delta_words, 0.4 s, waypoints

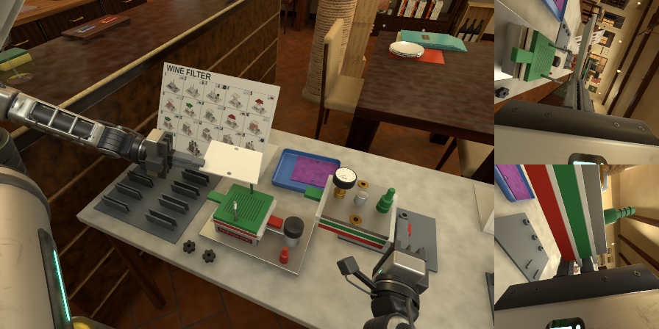R 290 467 301, 42 0 91, 3 -100 -1, 11. L -119 456 473, 97 20 -16, 21 -98 3, 3. Base. Camera 662, -1 70 72, 100 1 0

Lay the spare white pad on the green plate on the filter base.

R up 2 tipleft 1 close 11 L right 19 down 25 near 39 tipaway 2 cw 15 tipright 5 close 3 B500500500
